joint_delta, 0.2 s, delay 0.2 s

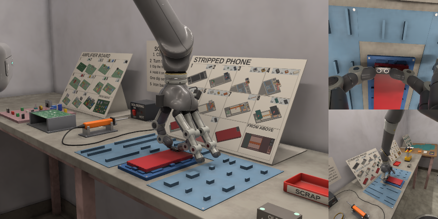R joints -39 52 -24 105 29 37 48, 555 176 27, 0 0 -100, 38 -93 0, 26, tips 0 -27 158, 30 116 164, 0 22 160, -30 115 164. Torso joints 830. Base. Camera 204 -671 308, 35 92 -19, 94 -35 0

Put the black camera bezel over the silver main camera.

R500504500500505497506496t500501499i500503497m500497499r500500500 B500500500
